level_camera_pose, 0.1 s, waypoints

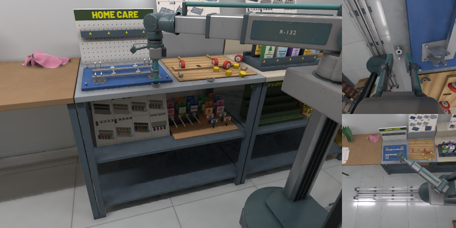R -65 347 972, 0 100 0, -13 0 99, 30. Base. Camera 1202, 1 49 87, 100 -1 0
R484587493500600500487500599030 B500500500

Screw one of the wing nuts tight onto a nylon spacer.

R484588493500600501487499599030
